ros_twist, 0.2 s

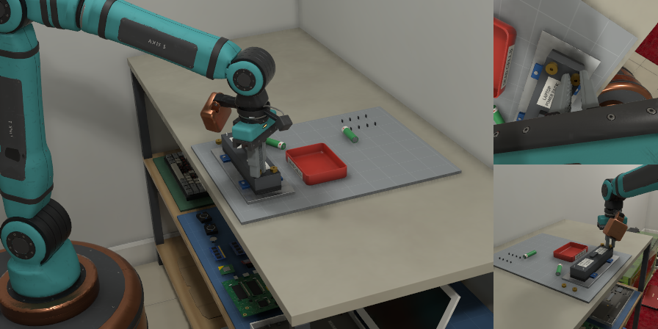R 616 -227 74, 0 0 -100, -57 -82 0, 14. Camera 541 -1786 898, 3 89 -46, 100 -7 -7

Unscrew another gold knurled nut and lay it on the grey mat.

twist: {linear: {x: 0.000, y: 0.000, z: 0.000}, angular: {x: 0.00, y: 0.00, z: 0.00}}
gripper: {position: 0.000}
